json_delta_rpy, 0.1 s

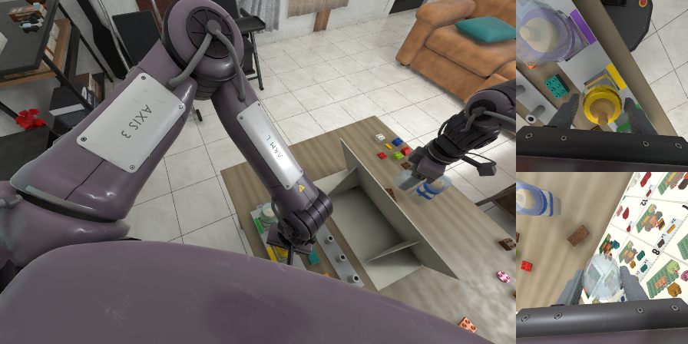R 525 -354 206, 0 0 -100, -92 38 0, 53. L 260 -33 110, 0 0 -100, 3 100 0, 67. Base. Head 14 57. Camera 123 14 718, 52 13 -84, 25 -97 0

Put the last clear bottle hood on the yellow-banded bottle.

{"right": {"grip": 0.46}, "left": {"position": {"x": 0.2, "y": 0.5, "z": 0.3}, "rotation": {"roll": -0.2, "pitch": 0.0, "yaw": 7.7}}}
